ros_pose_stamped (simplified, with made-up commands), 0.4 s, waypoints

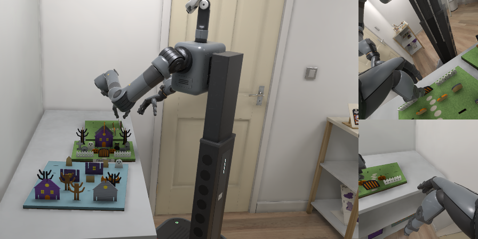R 431 -110 77, -10 52 -85, 99 2 -11, 96, tips 17 -13 122, 29 106 123, 6 107 125, -18 107 121. L 448 122 105, -3 -1 -100, 71 70 -3, 21, tips 16 -28 123, 25 -65 125, 6 -65 125, -13 -40 65. Base. Camera -811 1639 764, 47 -82 -32, -85 -52 9
right_pose: {position: {x: 0.4308, y: -0.1103, z: 0.0772}, orientation: {x: -0.682, y: -0.677, z: -0.154, w: 0.230}}
right_gripper: {position: 0.0960}
right_thumb: {thumb_x: 0.0169, thumb_y: -0.0127, thumb_z: 0.1219}
right_index: {index_x: 0.0291, index_y: 0.1060, index_z: 0.1235}
right_middle: {middle_x: 0.0056, middle_y: 0.1070, middle_z: 0.1246}
right_ring: {ring_x: -0.0180, ring_y: 0.1068, ring_z: 0.1211}
left_pose: {position: {x: 0.4477, y: 0.1218, z: 0.1047}, orientation: {x: -0.385, y: -0.923, z: 0.010, w: 0.010}}
left_gripper: {position: 0.0212}
left_thumb: {thumb_x: 0.0164, thumb_y: -0.0276, thumb_z: 0.1233}
left_index: {index_x: 0.0252, index_y: -0.0653, index_z: 0.1246}
left_middle: {middle_x: 0.0056, middle_y: -0.0654, middle_z: 0.1247}
left_ring: {ring_x: -0.0131, ring_y: -0.0400, ring_z: 0.0647}
base: {forward: 0.0000, left: 0.0000, turn_left: 0.000}

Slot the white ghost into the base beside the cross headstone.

right_pose: {position: {x: 0.4304, y: -0.1096, z: 0.0775}, orientation: {x: -0.683, y: -0.677, z: -0.154, w: 0.228}}
right_thumb: {thumb_x: 0.0168, thumb_y: -0.0127, thumb_z: 0.1219}
left_pose: {position: {x: 0.4103, y: 0.2076, z: 0.1471}, orientation: {x: -0.178, y: -0.984, z: 0.010, w: 0.009}}
left_gripper: {position: 0.0207}
left_thumb: {thumb_x: 0.0165, thumb_y: -0.0277, thumb_z: 0.1233}
left_index: {index_x: 0.0252, index_y: -0.0660, index_z: 0.1248}
left_middle: {middle_x: 0.0056, middle_y: -0.0655, middle_z: 0.1247}
left_ring: {ring_x: -0.0133, ring_y: -0.0401, ring_z: 0.0660}
